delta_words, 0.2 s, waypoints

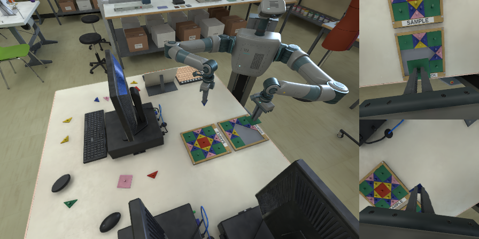R 175 781 840, 0 100 0, 45 0 89, 11. L 484 800 695, 0 100 1, -35 -1 94, 11. Base. Camera 959, 0 76 65, 100 0 0

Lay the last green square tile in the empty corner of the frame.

R right 0 close 4 L right 42 down 45 near 31 cw 1 close 5 B500500500
